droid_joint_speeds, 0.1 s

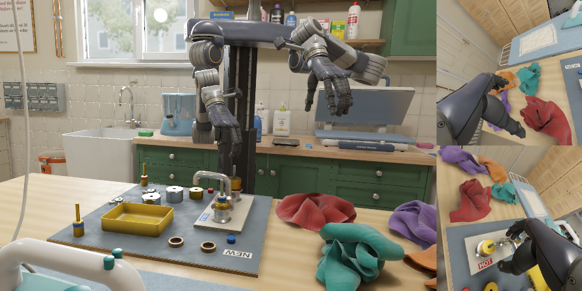R joints 63 1 -51 127 15 -93 -20, 392 -216 173, 0 0 -100, 97 23 0, 56, tips 15 11 125, 24 82 126, 7 82 125, -10 40 66, -21 39 59. L joints 10 82 -73 86 45 -93 68, 546 -16 310, 0 0 -100, -100 0 0, 96, tips 15 12 123, 21 -106 124, 4 -106 125, -13 -107 122, -28 -104 102. Torso joints 720. Base. Camera 1223 -492 352, -94 28 -18, 28 96 3

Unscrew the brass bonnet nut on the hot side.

[-0.11, -0.20, -0.07, -0.13, -0.25, 0.26, 0.02, 0.42, 0.000, 0.000, 0.000, 0.000, 0.000, 0.000, 0.000, 0.000, 0.000, 0.000, 0.000, 0.000, 0.000, 0.000, 0.000, 0.00, 0.00, 0.00, 0.00, 0.00, 0.00, 0.00, 0.00, 0.000, 0.000, 0.000, 0.000, 0.000, 0.000, 0.000, 0.000, 0.000, 0.000, 0.000, 0.000, 0.000, 0.000, 0.000, 0.000, 0.000, 0.000, 0.00]
